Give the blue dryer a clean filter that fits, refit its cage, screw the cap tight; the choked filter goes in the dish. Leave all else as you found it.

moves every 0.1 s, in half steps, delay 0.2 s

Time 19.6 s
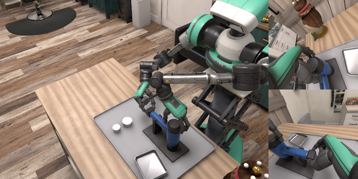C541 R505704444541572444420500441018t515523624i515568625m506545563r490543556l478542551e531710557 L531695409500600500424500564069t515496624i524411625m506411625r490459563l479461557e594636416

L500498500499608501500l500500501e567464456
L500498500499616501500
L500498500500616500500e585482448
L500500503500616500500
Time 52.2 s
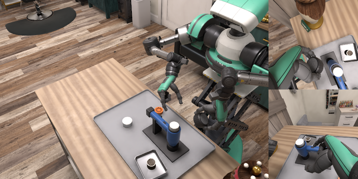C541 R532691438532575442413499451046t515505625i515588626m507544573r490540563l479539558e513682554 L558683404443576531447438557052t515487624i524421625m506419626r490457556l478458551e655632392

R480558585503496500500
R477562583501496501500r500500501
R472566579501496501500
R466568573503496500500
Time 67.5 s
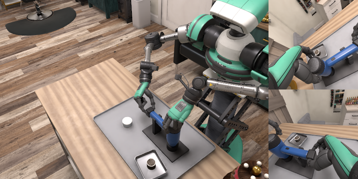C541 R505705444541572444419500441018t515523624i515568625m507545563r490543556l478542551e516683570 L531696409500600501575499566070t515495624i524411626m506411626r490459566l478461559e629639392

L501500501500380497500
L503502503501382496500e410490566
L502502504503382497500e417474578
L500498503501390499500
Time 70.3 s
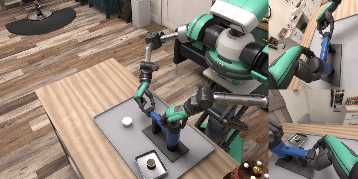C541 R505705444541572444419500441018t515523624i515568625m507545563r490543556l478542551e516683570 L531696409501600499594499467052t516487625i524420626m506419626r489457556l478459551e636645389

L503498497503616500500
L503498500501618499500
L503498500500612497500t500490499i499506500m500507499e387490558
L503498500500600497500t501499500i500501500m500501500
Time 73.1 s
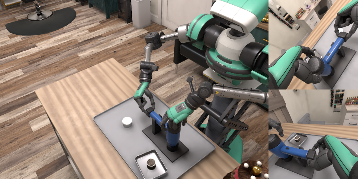C541 R505705444541572444419500441018t515523624i515568625m507545563r490543556l478542551e516683570 L531696409500600500595500530070t515496625i524411626m506411626r490460566l478461559e636643390

L499500501501382499500
L500500500500382497500e401476552
L501504501500382497500
L501500501501382496500e407480569
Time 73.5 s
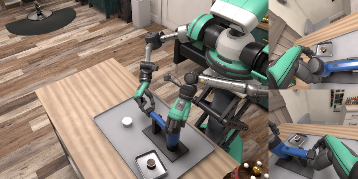C541 R505705444541572444419500441018t515523624i515568625m507545563r490543556l478542551e517683570 L530695409499600501544500590070t515496625i524411626m506411626r490460566l478461560e620638396

L503504506501382496500e414466581
L502500504500388497500e423472581
L499494504501400499500
L503500503501424499500t500496500i500504500m500505500
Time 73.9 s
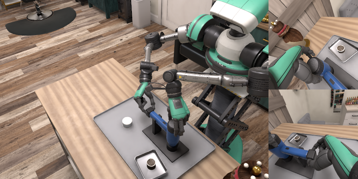C541 R505705444541572444419500441018t515523624i515568625m507545563r490543556l478542551e516683570 L531697409500600500464500593070t515496625i524411626m506411626r490460566l478461560e602634409

L501500501501460499500t500490500i500510500m500510500
Lt500489500i500511500m500512500
Lt500490500i500511500m500507500
L501498501500516500500t500501500i500500499m500501499
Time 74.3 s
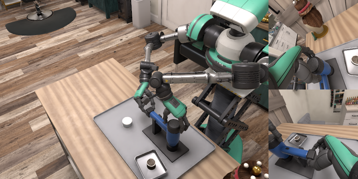C541 R505705444541572444419500441018t515523624i515568625m507545563r490543556l478542551e516683570 L530696409500600500421500561062t515492625i524415626m506416626r490460566l478461560e593636417

L500500500500546500500t500489499i499505499m500507498r500500498l501499499e524474487
L500500500500578500500t501475495i499511498m500513496r500500497l501499497
L500498500499602501500t502464491i498518497m500518495
L500498500499614501500r500500497l501500497e572466453
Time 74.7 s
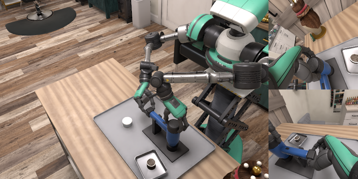C541 R505705444541572444419500441018t515523624i515568625m507545563r490543556l478542551e516683570 L530696409500600500430500571054t516489625i524420625m506419626r490460566l478461559e595634416

L500496500500616500500t502464491i498520497m499520495r500500497
L499496499500616500500l501500498e588484448
L499496499499616501500r500500497l500500498
L500496500499616501500t501465491i499518497l500500498
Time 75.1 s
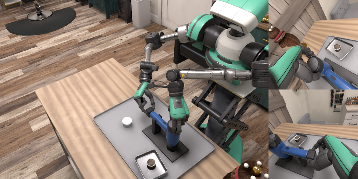C541 R505705444541572444419500441018t515523624i515568625m507545563r490543556l478542551e516683570 L530696409500600500499500600051t516486625i524421625m506420625r490460562l479461556e609628407

L500496500500616503500t501467492i499516497m501517495r500499497l500500498e592526452
L500496500500614503500t501469493i499515498m501516496r500499497l500499498
L500496500499606501500t501471494i498514498
L499496499499600501500t501472494m500515496r500499498l500499499
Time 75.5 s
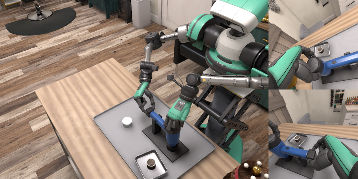C541 R505705444541572444419500441018t515523624i515568625m507545563r490543556l478542551e516683570 L530696409501600500573499568051t515487625i524422625m506421626r490460559l479460553e627630396

L499496499501594501500i498514498l500499499e524536484
L500494497501590501500t501473495i499513498r500499499
L500494497501590501500
L501496499501594501500t501471494i499514498r500499499
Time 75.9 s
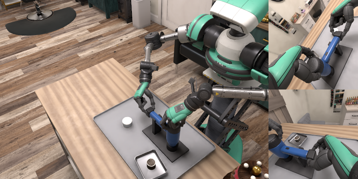C541 R505705444541572444419500441018t515523624i515568625m507545563r490543556l478542551e516683570 L530696409501600500600499502051t515487625i524421626m507420626r490458557l478459551e637638391

L501496499501598501500
L501496499500606500500
L500496500500614500500
L501496501500618500500e395514541
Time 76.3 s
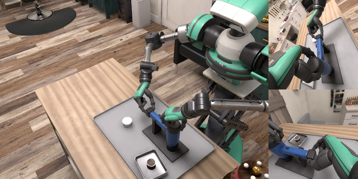C541 R505705444541572444419500441018t515523624i515568625m507545563r490543556l478542551e516683570 L530696409501600500580499440051t516487625i524421626m507420626r490457556l478459551e631647390

L503496500500616500500
L503496500501606499500
L504498501500590497500t499470493i498515497m499516495
L503496503499554499500
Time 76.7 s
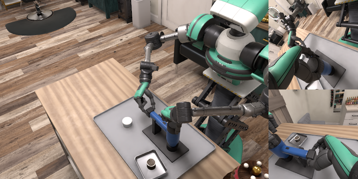C541 R505705444541572444419500441018t515523624i515568625m507545563r490543556l478542551e516683570 L530696409499600499512499401051t517487625i524421626m506420626r490457556l478459551e612651397

L504496501499522499500t493468493i499517497m501515496
Lt489467492
Rt499519495 Lt488467492i501518497
Rt499515497i502488497 Lt491475495i500513498m501511497
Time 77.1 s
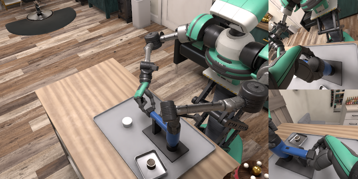C541 R505705444541572444420500441019t516523624i515568625m507545563r490543556l478542551e516683570 L530696409500600500472500404050t524487624i522421625m504423625r490457556l478459551e600652405

R499500501500498500500t500505499i501496499 Lt496492499i500505499m501504499
Rt500499500i500501500 L504496501500502500500t500501500i500499500m500499500
R499498501t500499500i500501500 Lt500501500i500499500m500499500
Rt500499500i500502500 L503498500t500502500i500498500m500498500
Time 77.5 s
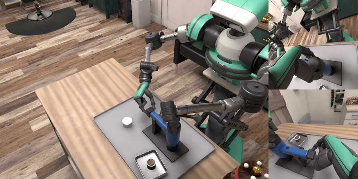C541 R505705444542572444420500440020t516522625i516569625m507545563r490543556l478542551e517683570 L531696409500600500472500404052t524487624i522420625m504422625r490457556l478459551e600652406

Rt500498500i500502500 Lt500502500i500498500m500498500
R500498500t500495500i500506500m500500502r500499501l500499501 L500498500t498506500i500495500m501495500r500501501l500501501
R499492501t499490500i499512501m500499506r500499502 L500492500500502500500t495509500i501490500m501489500r500503503l501502503
R497482506t499490500i499512501m500498507r500498506l501498505 L501484501t493509500i501490500m502489500r500502506l501502505
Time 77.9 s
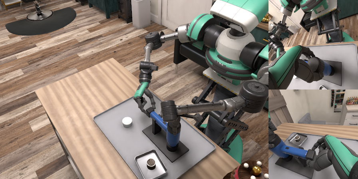C541 R505705444542572444420500440023t516520625i515571625m507545563r490543556l478542551e516683570 L531696409500600500472500404057t524490625i522417625m504419626r490457556l478459551e600652405

R495466511i500508500m500499507r500499504l501499504 L501470501t494506500i501494500r500501504
R488452519t500497500m500500506l501498504 L504458501500496500500t496502500i501498500r500500503
R478438529500502500500r500498503l500499504 L507450504500488500500r500500502l500500502e512474490
R471430539r500498503 L511450505500480500500t498500500r500500502e526470481
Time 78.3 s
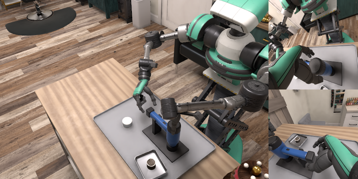C541 R504700445542572444420500440039t515509625i515584626m507543571r490541561l479540555e516681571 L531692409500600500471500404077t517500625i523407626m506408626r490460561l479461556e600651406

R467424546r500499503l500501503 L517450505500472500500t499500500r500500502l500500502
R466424548r500500502l501500502 L521452509500468500500r500500502
R474442539 L530458512500466500500r500500502l500500502
R482462524r500501501 L533460515500466500500r500500502
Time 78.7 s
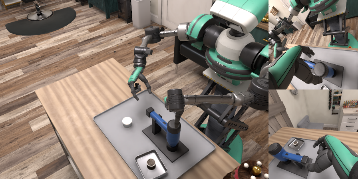C541 R497686454541572444419500441040t515509625i515584625m507544574r490539564l478539559e516675575 L533681410500600500487500401078t515500625i523407626m506407626r490460564l478461558e605646402

R492482512r500501501 L536466515503466500500
R497494503 L536472515503470500500
L530482512500478500500
L519490509500486500500
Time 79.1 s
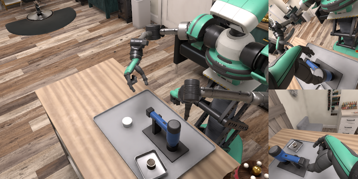C541 R494679458541572444419500441040t515509625i515584625m507544574r490540566l479539560e516672578 L540674413500600500511500401078t515500625i523407626m506407626r490460566l478461559e618643395

L509496505
hold
L500500500500500500500
hold
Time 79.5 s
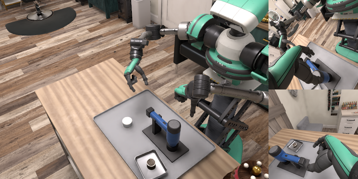C541 R494679458541572444419500441040t515509625i515584625m507544574r490540566l479539560e516672578 L544672415500600500520500402078t515500625i523407626m506407626r490460566l478461559e625643392

hold
hold
hold
hold
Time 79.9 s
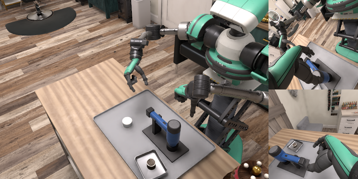C541 R494679458541572444419500441040t515509625i515584625m507544574r490540566l479539560e516672578 L544672415500600500520500402078t515500625i523407626m506407626r490460566l478461559e625643392

hold
hold
hold
hold
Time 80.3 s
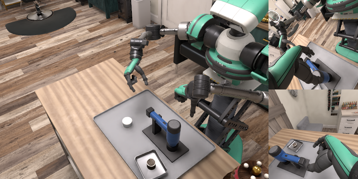C541 R494679458541572444419500441040t515509625i515584625m507544574r490540566l479539560e516672578 L544672415500600500520500402078t515500625i523407626m506407626r490460566l478461559e625643392

done
